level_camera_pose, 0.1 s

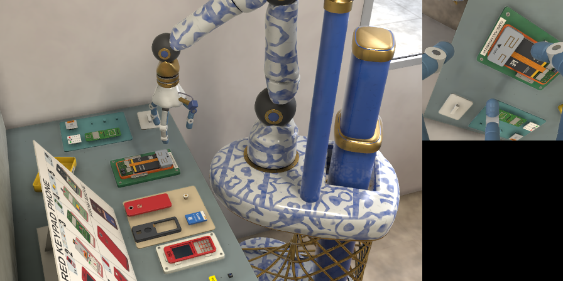R -113 876 1247, 0 100 0, -95 0 -33, 92, tips 0 -54 147, 46 27 146, -47 27 146. Base. Camera 1000, 0 59 80, 100 0 0
R472719562500600500405500467092t500500500i500500500m500500500 B500500500

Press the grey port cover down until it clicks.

done
